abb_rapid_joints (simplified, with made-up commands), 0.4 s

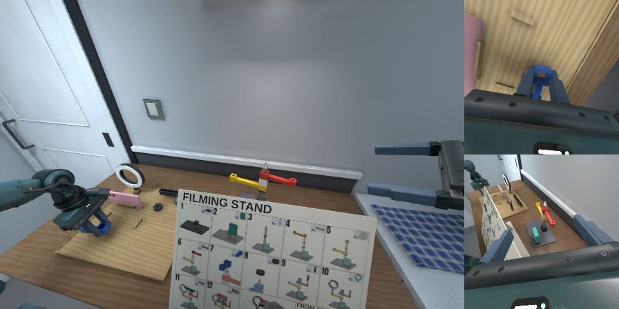R joints 29 45 11 126 -83 82 -26, 417 -206 351, 47 80 -37, 88 -42 21, 110. L joints 90 98 -107 101 -83 70 -80, 319 506 55, 4 -17 -99, -98 -18 -1, 27. Torso joints 491. Base. Camera 117 20 531, 83 19 -53, 22 -97 0
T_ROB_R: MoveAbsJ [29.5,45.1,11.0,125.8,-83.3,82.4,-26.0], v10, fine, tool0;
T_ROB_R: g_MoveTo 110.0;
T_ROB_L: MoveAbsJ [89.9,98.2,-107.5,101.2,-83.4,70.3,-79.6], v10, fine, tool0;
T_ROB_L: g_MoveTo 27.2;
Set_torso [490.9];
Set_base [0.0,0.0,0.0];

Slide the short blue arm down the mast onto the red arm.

T_ROB_R: MoveAbsJ [29.6,45.1,11.0,125.8,-83.2,82.4,-26.0], v10, fine, tool0;
T_ROB_L: MoveAbsJ [99.5,100.8,-99.9,104.3,-81.9,86.9,-75.9], v300, fine, tool0;
T_ROB_L: g_MoveTo 0.1;
Set_base [-0.2,0.2,0.0];
